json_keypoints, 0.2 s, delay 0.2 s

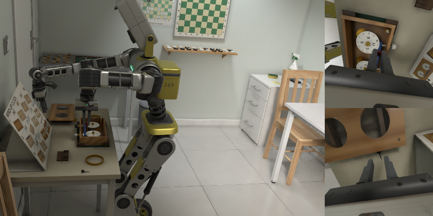R 551 -194 66, -20 0 -98, 0 100 0, 27. L 330 51 101, 0 0 -100, 100 -5 0, 10. Base. Camera 379 1680 854, -24 -90 -37, -97 21 11
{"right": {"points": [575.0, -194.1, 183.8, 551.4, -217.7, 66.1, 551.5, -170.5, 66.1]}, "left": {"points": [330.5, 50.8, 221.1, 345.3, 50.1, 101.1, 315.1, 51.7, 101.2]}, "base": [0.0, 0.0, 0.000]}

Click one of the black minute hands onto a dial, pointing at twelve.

{"right": {"points": [574.7, -193.9, 182.9, 551.2, -217.7, 65.3, 551.4, -170.5, 65.2]}, "left": {"points": [321.8, 64.1, 189.5, 330.8, 59.6, 69.5, 312.7, 68.6, 69.5]}, "base": [0.1, 0.0, 0.000]}
